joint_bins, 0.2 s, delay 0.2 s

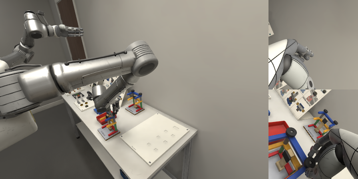R joints 87 51 -124 130 14 -60 121, 526 -111 168, 0 0 -100, 98 20 0, 24, tips 15 29 134, 26 70 135, 5 67 135, -11 46 60. L joints 72 65 -19 130 -132 86 -32, 583 132 694, 66 -75 -11, -74 -67 12, 104, tips 9 10 133, 25 -112 135, 6 -113 135, -11 -113 131. Torso joints 890. Base. Camera 8 -705 684, 72 55 -42, 57 -81 -9

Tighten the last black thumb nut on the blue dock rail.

136 134 130 137 136 127 124 119 127 121 128 128 135 128 129 136 128 128 126 132 128 128 128 128 128 128 128 255 128 128 128 128 128 128 128 128 128 128 128 128 128 128 128 128
